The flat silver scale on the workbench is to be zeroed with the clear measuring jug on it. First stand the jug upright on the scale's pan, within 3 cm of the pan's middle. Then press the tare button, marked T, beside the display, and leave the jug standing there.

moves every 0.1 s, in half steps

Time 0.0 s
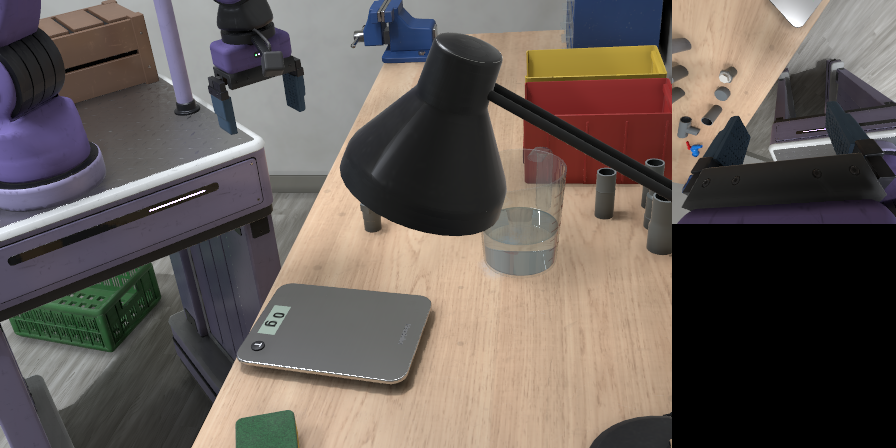C531 R463602492500600501416500445094e396476517

R499498502
R506500501500496500500
R518502502500490500500
R542504500499480502500
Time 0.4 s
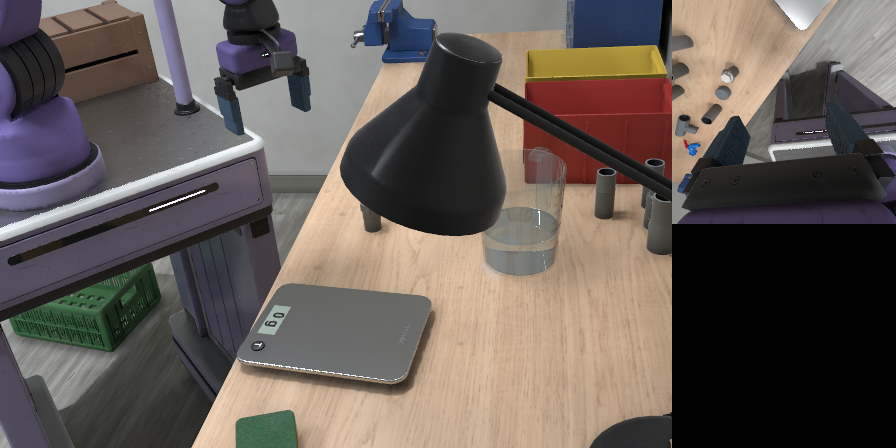C531 R466603492500600501419500441094e397476516

R569508498497466501460
R592512495497454501460
R605514496499448502477
R614516494497444501500
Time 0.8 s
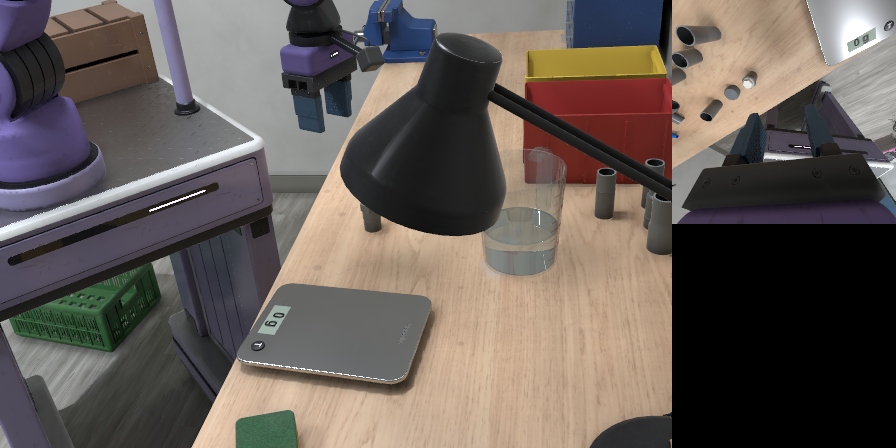C531 R484605491498600499441499419050e412483511

R614516494497444501500
R614514497497442501500
R615514495496442500500
R618516495497442498500
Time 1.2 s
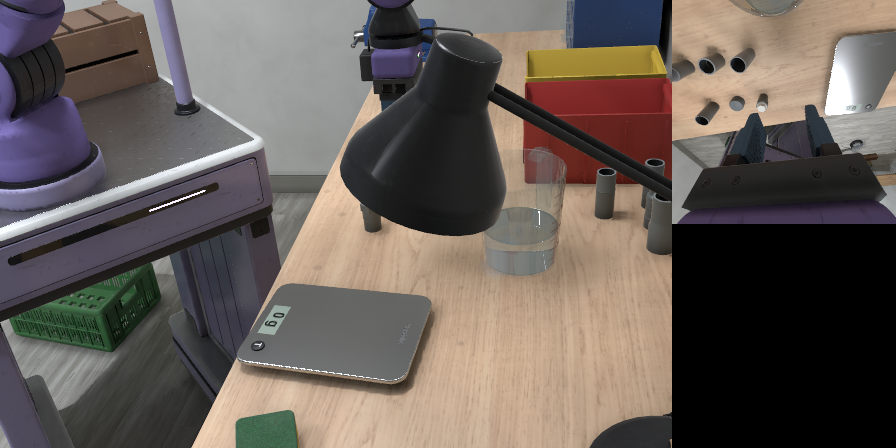C531 R513610490499600496487496401050e429495505

R615516495497444498500
R608514496497448498500
R598512497497452498500
R575510497498462499500
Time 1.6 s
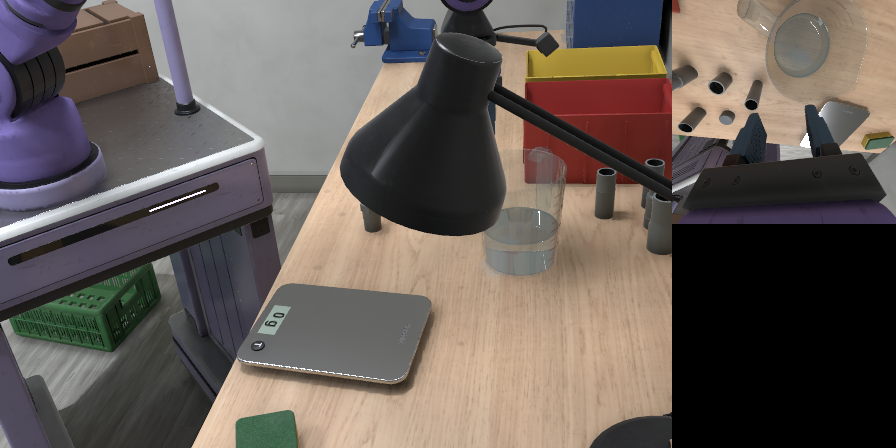C531 R533613489501600495520495402050e443509500

R549506500498476499500
R523500500498488499500
R506498501
hold
hold
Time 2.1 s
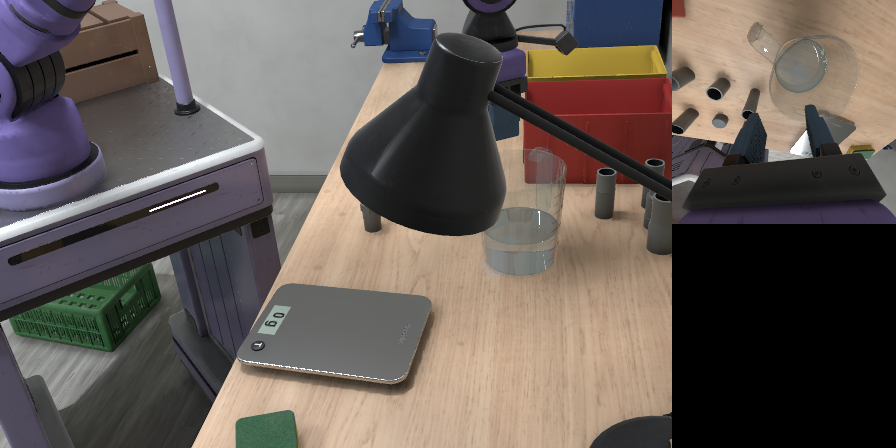C531 R540614489501600494532494405050e448514499

hold
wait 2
R497494501
hold
R496496502
